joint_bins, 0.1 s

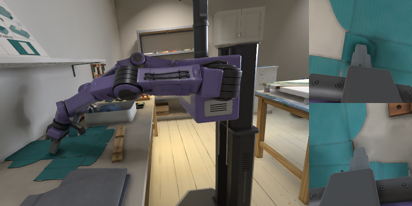R joints 112 8 33 59 -39 -41 46, 733 -135 62, 49 10 -87, 0 -99 -11, 0. L joints 98 -1 45 41 -53 -52 52, 746 70 25, 50 -3 -87, -6 -100 0, 0. Torso joints 665. Base. Camera 295 727 363, -3 -97 -25, -99 5 -9

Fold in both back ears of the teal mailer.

124 120 127 120 128 123 135 0 128 128 128 128 128 128 128 0 128 128 128 128
